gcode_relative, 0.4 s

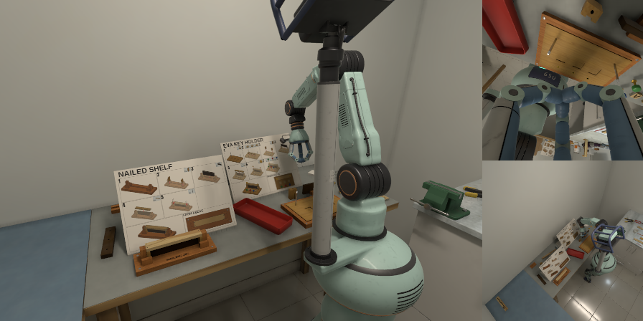R 343 -49 212, -40 7 -91, -16 -99 0, 0, tips 0 -6 131, 6 2 132, -6 3 132. Base. Camera -523 680 634, 84 -41 -35, -44 -90 0

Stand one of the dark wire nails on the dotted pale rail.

G91 G1 X-41.0 Y98.4 Z14.6 A3.1 B1.1 C20.1 S3.3
